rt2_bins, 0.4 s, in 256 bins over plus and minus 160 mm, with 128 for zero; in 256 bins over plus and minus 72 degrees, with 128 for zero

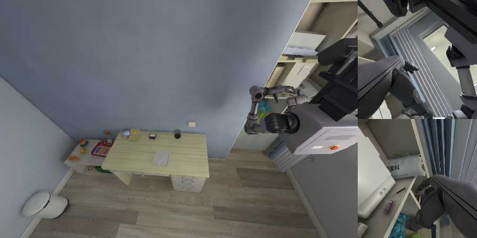R 615 -421 1238, 80 0 -61, -7 -99 -8, 50, tips 15 2 124, 24 91 125, 5 43 74, -11 40 66, -27 37 60. L 322 -24 1478, -18 -82 -54, 13 53 -84, 96, tips 15 12 123, 26 -104 125, 5 -107 125, -16 -107 122, -39 -101 104. Base. Camera -433 776 2035, 70 2 -71, 0 -100 -3

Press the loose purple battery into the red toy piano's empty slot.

0 179 122 125 128 136 128 122 128 128 128 128 128 128 128 128 128 128 128 128 128 128 128 128 128 128 128 128 128 0 128 128 128 128 128 128 128 128 128 128 128 128 128 128 128 128 128 128
